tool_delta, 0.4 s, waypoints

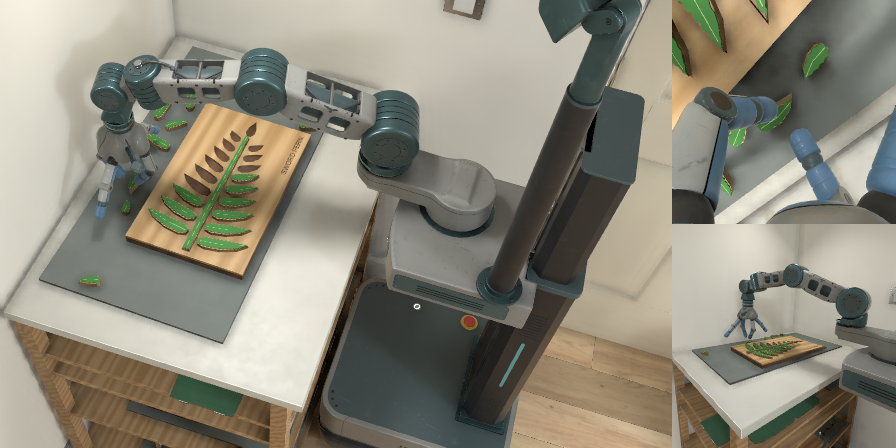R -333 1428 1140, 0 100 0, -94 0 33, 23, tips 0 -21 158, 124 0 138, 0 21 158, -124 0 138. Base. Camera 1491, 6 81 59, 100 -8 0

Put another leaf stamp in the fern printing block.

R500502534500500494501t500500500i499500500m500501500r500500500
